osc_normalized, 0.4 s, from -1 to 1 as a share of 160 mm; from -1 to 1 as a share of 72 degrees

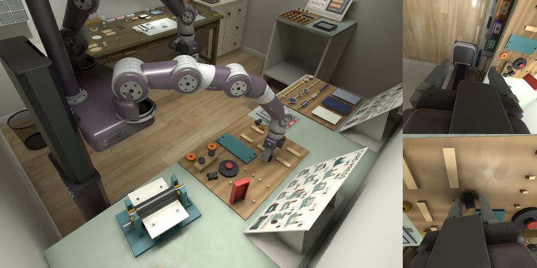R 504 -487 877, -1 0 -100, -99 -17 1, 43. L 411 -42 1148, 0 0 -100, 0 -100 0, 94. Base. Camera -246 -766 1679, 53 49 -69, 71 -70 5

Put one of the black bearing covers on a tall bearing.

[0.003, -0.001, 0.001, 0.001, 0.002, 0.000, 0.94, 0.000, 0.000, 0.000, 0.000, 0.000, 0.000, -1.00, 0.000, 0.000, 0.000]
